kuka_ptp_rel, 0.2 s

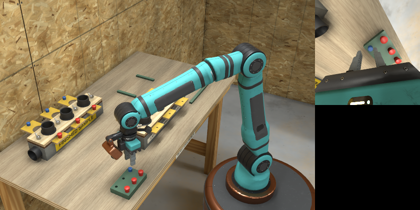R joints -49 8 99 0 73 -10, 495 504 77, 0 0 -100, -86 50 0, 34. Base. Camera -120 1549 1157, 35 -75 -56, -91 -42 -1

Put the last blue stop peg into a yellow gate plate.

PTP_REL {A1 -0.31, A2 0.21, A3 0.16, A4 0.00, A5 -0.38, A6 0.31}
